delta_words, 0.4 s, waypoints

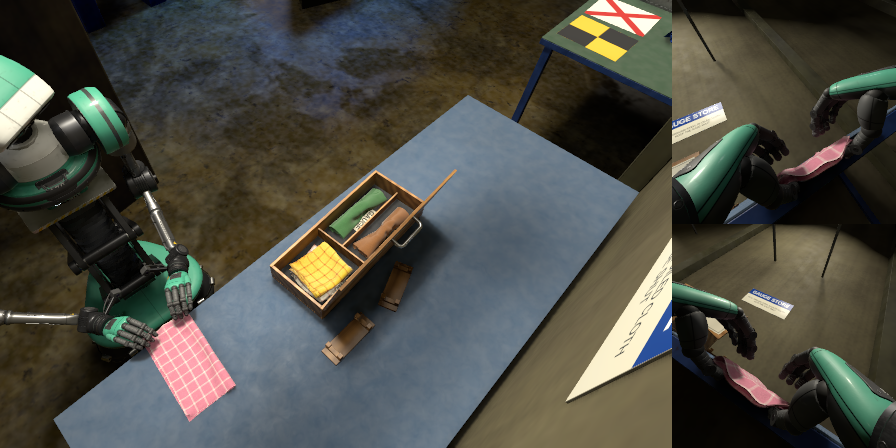R -512 1234 444, 87 40 -31, 37 -92 -14, 42, tips 15 18 124, 21 75 125, 4 74 125, -13 74 122, -27 75 109. L -448 1234 513, 28 41 -87, -13 91 39, 40, tips 15 -20 125, 21 -75 125, 4 -75 125, -12 -75 122, -27 -78 109. Base. Camera 2069, 2 82 57, 100 -2 0

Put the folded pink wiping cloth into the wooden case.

R left 2 down 1 away 1 close 13t500506500i500493500m500492500r500492500l500492500 L left 1 away 2 close 13t500493500i500508500m500508500r500509500l500506500 B500500500
